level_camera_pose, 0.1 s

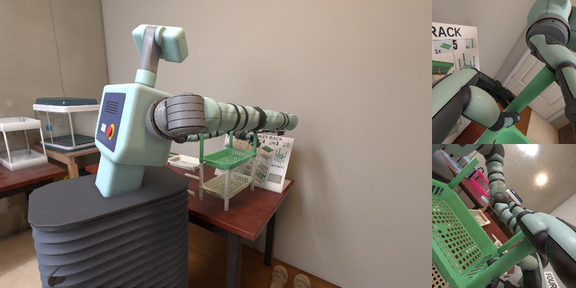R 174 234 1020, -45 88 15, -84 -48 26, 25, tips 47 87 62, 22 120 82, 4 129 86. L 204 254 1027, 12 32 -94, -96 -19 -19, 12, tips 14 -22 104, 21 -46 106, 6 -48 105. Base. Camera 1109, 0 24 97, 100 -2 0
R544558505455588515416452526025t500500500i500500500m500500500 L551563507512532406404481481012t500500500i500500500m500500500 B500500500

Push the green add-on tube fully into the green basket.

R544559505455588515416452526025t500499500m500501499 L551564507512532406404481481000t500485496i498509496m499505498
